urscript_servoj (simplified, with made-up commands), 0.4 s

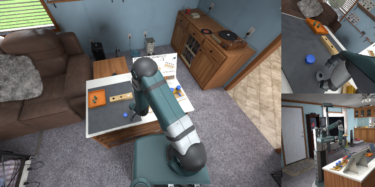R joints -31 58 128 -43 0, 415 231 873, 0 0 -100, 86 52 0, 49, tips 15 15 124, 24 79 125, 7 79 126. Torso joints 801. Base. Head 0 56. Camera 10 173 1744, 56 0 -83, 0 -100 0
servoj([-0.5407, 1.0064, 2.2323, -0.7421, -0.0011])
rq_move(125)
set_thumb([0.015, 0.015, 0.124])
set_index([0.024, 0.079, 0.125])
set_middle([0.007, 0.079, 0.126])
set_torso([0.801])
set_base([0.000, 0.000, 0.0000])
set_head([-0.0008, 0.9799])

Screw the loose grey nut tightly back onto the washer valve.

servoj([-0.5407, 1.1191, 2.1618, -0.7857, -0.0010])
rq_move(154)
set_thumb([0.015, 0.022, 0.124])
set_index([0.024, 0.073, 0.125])
set_middle([0.007, 0.073, 0.125])
set_base([0.000, 0.000, -0.0001])
set_head([-0.0037, 0.9798])
